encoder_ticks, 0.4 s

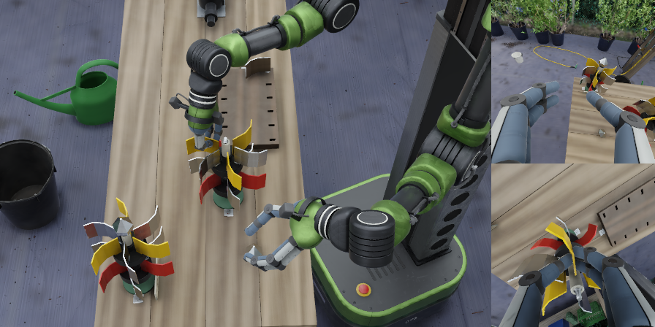R joints -12 13 89 18 -74 151, 559 -86 228, -13 -5 -99, -73 -67 13, 0, tips 0 -7 144, 12 6 146, -12 7 146. L joints 28 13 104 69 -104 47, 622 303 424, 78 -28 -56, -34 -94 0, 40, tips 0 29 145, 12 -28 147, -12 -28 147. Torso joints 840. Base. Camera 873 844 1543, -23 -52 -82, -91 41 -1
1908,2195,3061,2254,1201,3761,0,0,-7,144,12,6,146,-12,7,146,2371,2197,3235,2828,860,2588,40,0,29,145,12,-28,147,-12,-28,147,840,0,0,2048

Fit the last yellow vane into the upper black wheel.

1900,2264,2961,2395,1061,3383,0,0,18,130,12,-17,134,-12,-13,135,2371,2197,3236,2829,860,2588,40,0,28,145,12,-28,147,-12,-28,147,840,0,0,2048
